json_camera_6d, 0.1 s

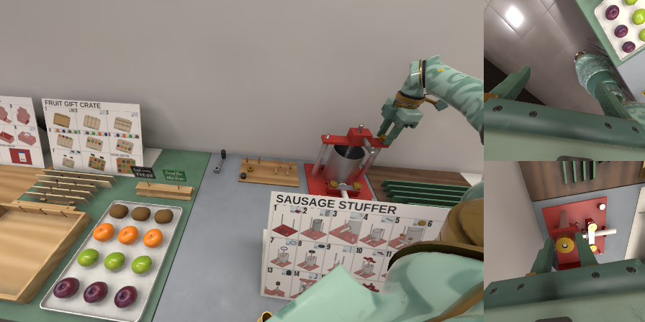R 485 -80 661, -1 73 68, -4 68 -73, 36. L -512 260 139, 0 72 70, 87 -34 35, 110. Base. Camera 627, 0 -72 -69
{"right": {"position": [0.485, -0.080, 0.661], "rotation": [0.999, 0.039, -0.025, -0.045, 0.683, -0.729], "gripper": 0.036}, "left": {"position": [-0.512, 0.260, 0.139], "rotation": [-0.494, -0.604, 0.625, 0.869, -0.344, 0.355], "gripper": 0.110}, "base": [0.000, 0.000, 0.000]}

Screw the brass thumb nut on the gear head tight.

{"right": {"position": [0.485, -0.081, 0.660], "rotation": [0.887, -0.306, 0.345, 0.461, 0.614, -0.641], "gripper": 0.036}, "left": {"position": [-0.512, 0.260, 0.139], "rotation": [-0.494, -0.604, 0.625, 0.869, -0.344, 0.355], "gripper": 0.110}, "base": [0.000, 0.000, 0.000]}
